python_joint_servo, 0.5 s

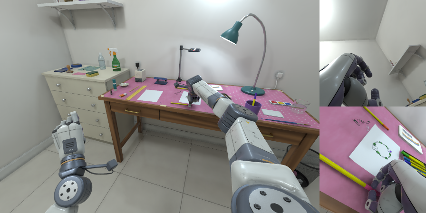R joints 74 65 -59 43 51 -66 39, 573 -760 1, 0 1 -100, 50 -87 0, 0, tips 18 36 105, 19 54 108, 7 44 66, -10 40 58, -21 41 53. L joints 37 1 -53 98 -71 -39 83, 617 -124 151, 94 -33 -12, -12 4 -99, 15, tips 17 -26 107, 17 -68 108, 6 -43 74, -10 -41 66, -22 -39 59. Torso joints 453. Base. Head -43 29. Camera 117 -62 441, 64 -60 -48, -68 -73 0
right.servo_j([1.290, 1.133, -1.027, 0.746, 0.894, -1.156, 0.678])
right.gripper.move(0.000)
right.move_thumb(0.018, 0.036, 0.105)
right.move_index(0.019, 0.054, 0.108)
right.move_middle(0.007, 0.044, 0.066)
right.move_ring(-0.010, 0.040, 0.058)
right.move_little(-0.021, 0.041, 0.053)
left.servo_j([0.652, 0.015, -0.928, 1.705, -1.243, -0.675, 1.445])
left.gripper.move(0.015)
left.move_thumb(0.017, -0.026, 0.107)
left.move_index(0.017, -0.068, 0.108)
left.move_middle(0.006, -0.043, 0.074)
left.move_ring(-0.010, -0.041, 0.066)
left.move_little(-0.022, -0.039, 0.059)
torso.move(0.453)
base.move(0.000, 0.000, 0.000)
head.move(-0.747, 0.501)

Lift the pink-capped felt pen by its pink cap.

right.servo_j([1.327, 1.276, -0.971, 1.167, 0.895, -1.325, 0.746])
right.move_thumb(0.019, 0.049, 0.098)
right.move_index(0.022, 0.040, 0.098)
right.move_middle(0.007, 0.045, 0.064)
right.move_ring(-0.011, 0.043, 0.056)
right.move_little(-0.021, 0.042, 0.051)
left.servo_j([0.652, 0.016, -0.927, 1.704, -1.243, -0.674, 1.447])
left.move_thumb(0.017, -0.025, 0.106)
left.move_ring(-0.010, -0.041, 0.065)
left.move_little(-0.021, -0.039, 0.059)
head.move(-0.745, 0.501)
